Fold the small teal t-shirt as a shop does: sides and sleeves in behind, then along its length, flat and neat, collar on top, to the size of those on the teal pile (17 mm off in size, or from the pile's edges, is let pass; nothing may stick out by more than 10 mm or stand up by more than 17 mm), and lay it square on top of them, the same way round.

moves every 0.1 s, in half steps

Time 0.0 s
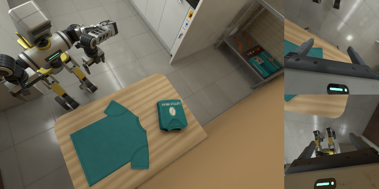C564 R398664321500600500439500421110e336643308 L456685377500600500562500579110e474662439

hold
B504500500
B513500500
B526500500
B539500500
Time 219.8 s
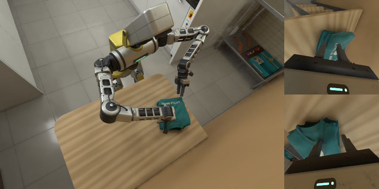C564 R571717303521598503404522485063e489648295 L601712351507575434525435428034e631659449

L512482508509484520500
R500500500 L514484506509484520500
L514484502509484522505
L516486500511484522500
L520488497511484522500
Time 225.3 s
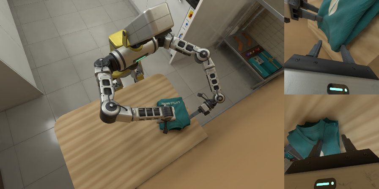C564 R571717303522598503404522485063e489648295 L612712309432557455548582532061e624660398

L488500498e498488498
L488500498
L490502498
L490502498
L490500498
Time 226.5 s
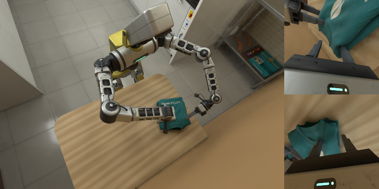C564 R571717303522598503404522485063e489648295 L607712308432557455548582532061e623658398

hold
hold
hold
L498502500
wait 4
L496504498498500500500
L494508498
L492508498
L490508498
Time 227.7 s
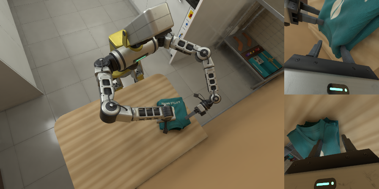C564 R571717303522598503404522485063e489648295 L607713308432557454548582531060e624658399

L488508498
L486508498
L486508496
L486508496e494492494
L486508498e496494494
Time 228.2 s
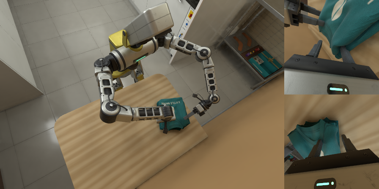C564 R571717303521598503404522485063e489648295 L605713308432557454548582531060e623657398

L484508498
L486508498
L488508498
L490508498
hold
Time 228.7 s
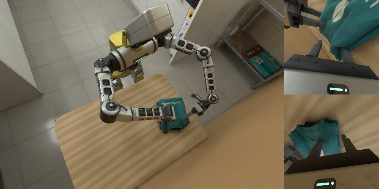C564 R571717303522598503404522485063e489648295 L603713307432557454548582531060e623656398

hold
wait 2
L490506498502502502500
L486506498502504502500
L486506496500508500500
L488506496500510500500
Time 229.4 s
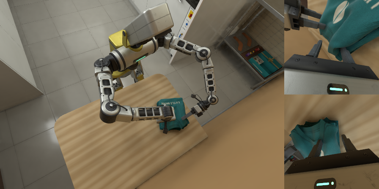C564 R571717303522598503404522485063e489649295 L601713307431558457550582529061e622656397

L488506496500510502500
L488504496502510500504
R500492500 L488504498506510492500
R500484500 L488504498508512486503
R500480498 L488508498509514482500
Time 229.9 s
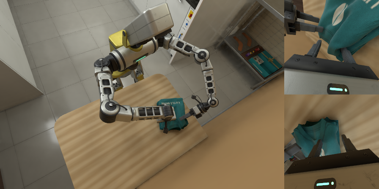C564 R571715303521598503404522485063e489648295 L598713307431565467559576527065e619655392

R500478498 L492508498511514480500
R494482502 L492510498509514480500
R488488506 L494510500507514480496e471478475
R484488508 L496510500507512478500
R482486511 L496512500507510478495
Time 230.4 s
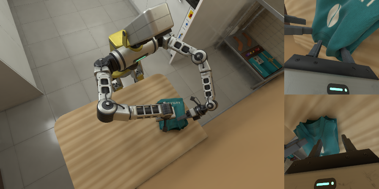C564 R568710305522598503404522485063e486645295 L597715307443580481576560525056e612650385

R482484511 L498510502507510480500
R482486511e482482503 L500508502506508484494
R482488509e484484502 L504510502504506486500e482488487
R486490506 L506506502502502490494e484484488
R492494504 L506506500502500494500
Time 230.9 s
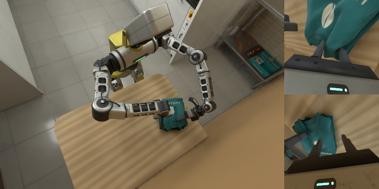C564 R564707307522598503404522485063e481642295 L598717307453587487584549523044e606646381

L504504500500500498492
L506506502500500502500
L506504502500500504495e512516508
L506504502498500504500e512514504
L506502502498500506495e508512502
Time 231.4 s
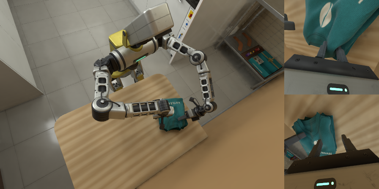C564 R564706307522598503404522485063e481642295 L599718308451586486583551522026e608648381

L508502502498500506500e510514504
L506504502498500506500e512518504
L504502502498500504500e508510504
hold
hold
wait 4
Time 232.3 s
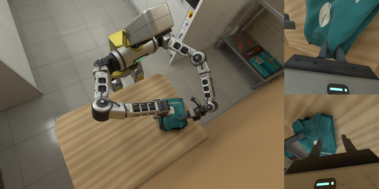C564 R564706307522598503404522485063e481642295 L600718308447584485581555521026e610651382

L502500500504504488504
L504500500507508478507
L504498498507510472500
L504498498505512472505
L504498498505512472500
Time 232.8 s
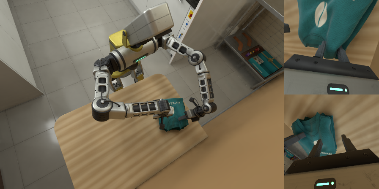C564 R564707307521598503404522485063e481642295 L601717308464593493591537517038e605646379

L504500500505512472506
L506502500503512476500
L508502498503512480506
L510502498501512482500
L508502498502514486505e496504496
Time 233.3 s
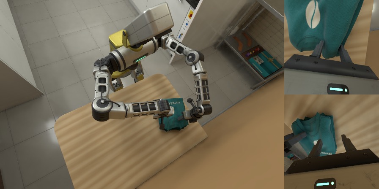C564 R564707307521598503404522485063e481642295 L603718307484599499599516507050e598642376

L508502498502512488500e500508498
L512502498500510490504e500504498
L510500500500512494500e502504500
L512500500500510496503e506510500
L516502500e508510502
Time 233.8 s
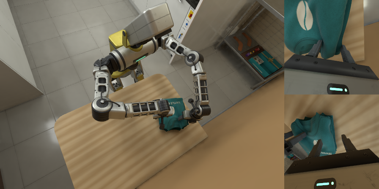C564 R564707307522598503404522485063e481642295 L606718307492600500600508496062e599644376

L514502502e508508502
L514500504e510508504
L514500502e508508504
L512500502500500498500e508508502
L508500502e508508500
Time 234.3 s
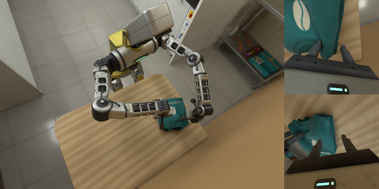C564 R564707307522598503404522485063e481642295 L609718307493600500600507496062e601647376

hold
L504500500
hold
hold
hold
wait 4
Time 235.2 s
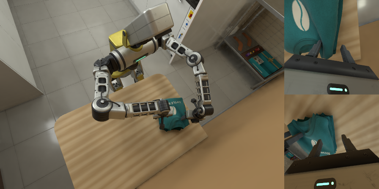C564 R564707307522598503404522485063e481642295 L610718307493600500600507496062e602647377

L496490498
L490480496
L490476496
L492478498500500502500
L494478500500498508500
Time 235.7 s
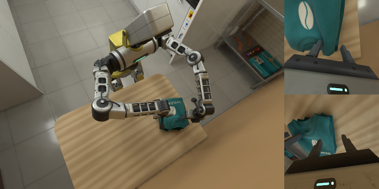C564 R564707307521598503404522485063e481642295 L608713307493600500600507496062e601645377

L496478504498498512500
L502480508498496516500
L508482514499494518500
L513486518499494518500
L513486522499494520500
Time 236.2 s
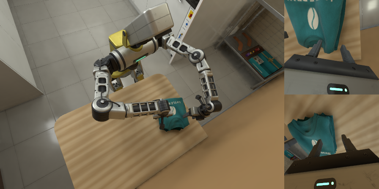C564 R564707307522598503404522485063e481642295 L609708310478598498598522500062e605645380

L515488524497494520500
L517490526497494522500
L517494528499492522500
L515498530499492524500
L511500530499494524500
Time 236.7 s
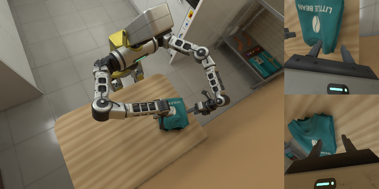C564 R564707307522598503404522485063e481642295 L614706317458591494591542505062e614647388

L511502530499494522500
L507506526497492522500
L505508526497492524500
L503510524499494524500
L499512520499494522500
